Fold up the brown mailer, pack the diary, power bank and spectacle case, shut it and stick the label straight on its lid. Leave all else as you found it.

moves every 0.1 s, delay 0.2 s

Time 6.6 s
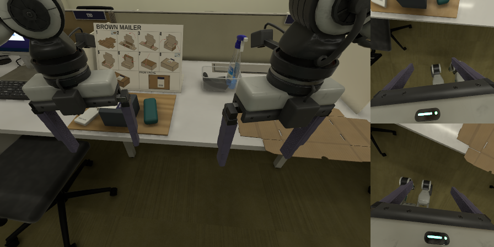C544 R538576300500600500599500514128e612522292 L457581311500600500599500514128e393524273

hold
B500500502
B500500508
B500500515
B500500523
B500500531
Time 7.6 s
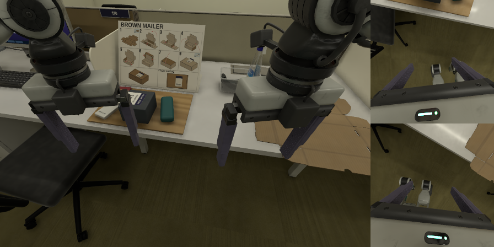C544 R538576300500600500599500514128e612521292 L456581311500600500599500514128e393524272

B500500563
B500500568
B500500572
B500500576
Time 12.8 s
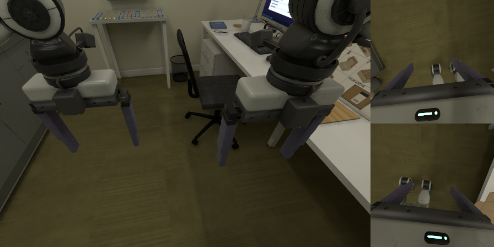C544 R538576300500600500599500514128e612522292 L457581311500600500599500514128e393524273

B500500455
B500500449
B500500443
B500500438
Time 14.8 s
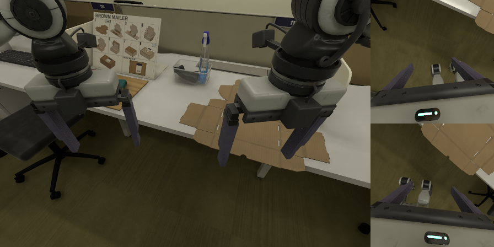C544 R539576300500600500599500514128e612522291 L457581311500600500599500514128e393524273

B500500433
B500500437
B500500442
B500500447
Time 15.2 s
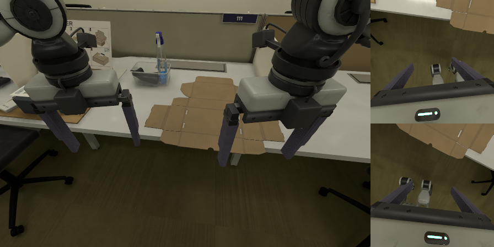C544 R539576300500600500599500514128e612522291 L457581311500600500599500514128e393524273

R499500500 L499500500 B500500453
B500500459
B500500465
B500500471
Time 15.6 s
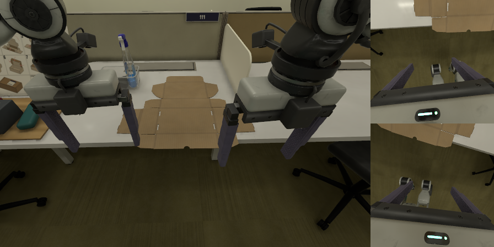C544 R538576300500600500599500514128e612522291 L457581311500600500599500514128e393524273

B500500478
B500500485
R499500501 L499500499 B500500492
hold
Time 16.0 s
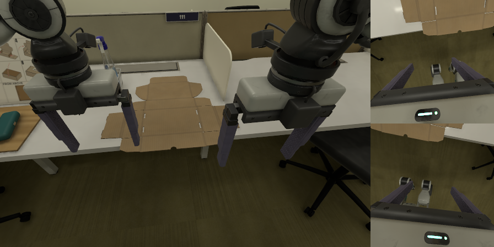C544 R538576300500600500599500514128e612522291 L457581311500600500599500514128e393524273

hold
hold
hold
hold
R498501498499501501500
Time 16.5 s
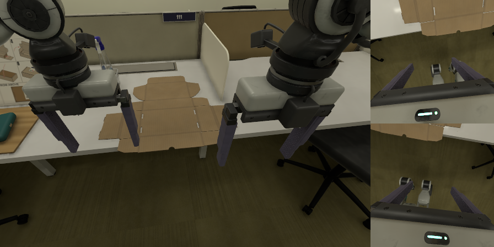C544 R538576300500600500599500514128e612522292 L457581311500600500599500514128e393524273

R495502495498502502500
R492504491496504504500
R488506487494506506500e502501498
R485506483491508507500e503502498
R481506480489510508500e503504499
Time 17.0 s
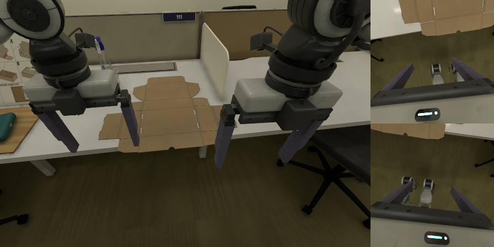C544 R536578297496600496599505509128e613522291 L457581311500600500599500514128e393524273

R477505476487513510500e503505498
R474503473484516510500e506505497
R471500471481518511500e505506497
R468497470479520511500e506508497
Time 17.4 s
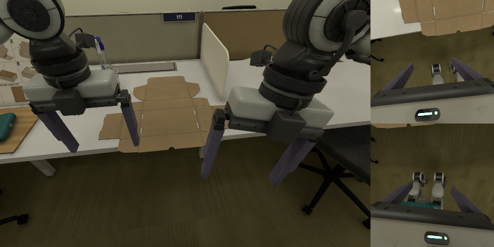C544 R527580288481596480598517490128e614524291 L457581311500600500599500514128e393524273

R466492471476523511500e507508496
R464486473472526510500e507509496
R462481478469529510500e507510495
R462477484466531509500e507510494
